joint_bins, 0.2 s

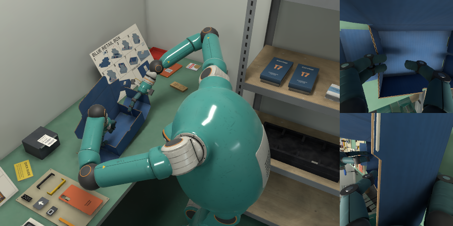R joints 65 96 -63 125 -72 29 -53, 435 -214 107, 31 61 -73, 3 -77 -64, 82, tips 0 -49 145, 12 52 146, -12 48 147. L joints 79 36 -54 99 -109 78 -31, 487 -30 72, 10 -38 -92, -25 -91 34, 34, tips 0 25 130, 12 -26 130, -12 -27 131. Torso joints 444. Base. Camera -187 1023 1201, 26 -73 -63, -95 -33 -1

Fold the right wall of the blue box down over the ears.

129 127 128 130 122 127 134 138 128 128 128 128 127 128 128 128 128 128 128 128 128 128 128 128 79 128 128 128 128 128 128 128 129 127 128 128 128 128
